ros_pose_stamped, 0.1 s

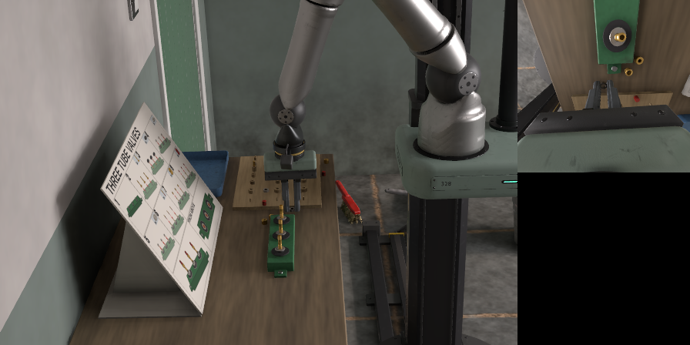R 134 -357 22, 0 0 -100, 4 -100 0, 11. Base. Camera 1824 -294 893, -90 -7 -42, -5 100 -6
pose: {position: {x: 0.1342, y: -0.3567, z: 0.0222}, orientation: {x: 1.000, y: 0.022, z: 0.000, w: 0.001}}
gripper: {position: 0.0112}
base: {forward: 0.0000, left: 0.0000, turn_left: 0.000}

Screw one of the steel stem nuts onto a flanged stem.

pose: {position: {x: 0.1400, y: -0.3565, z: 0.0592}, orientation: {x: 0.999, y: 0.040, z: 0.002, w: -0.002}}
gripper: {position: 0.0000}
base: {forward: 0.0001, left: 0.0000, turn_left: 0.000}
